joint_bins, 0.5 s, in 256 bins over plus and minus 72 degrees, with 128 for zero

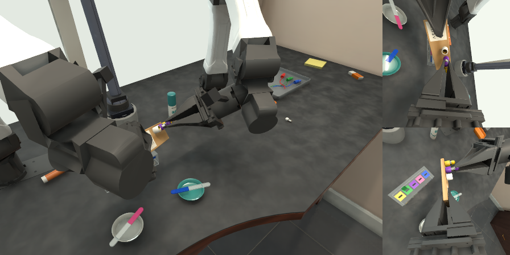R joints 28 15 99 63 45 49, 274 -26 143, -29 64 -71, 44 75 50, 8. L joints 22 8 119 68 30 115, 251 43 140, -44 -75 -49, -81 10 58, 9. Camera 623 -146 447, -66 43 -61, 54 84 0

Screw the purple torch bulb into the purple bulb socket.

128 128 128 128 128 128 0 128 141 115 128 128 45 13
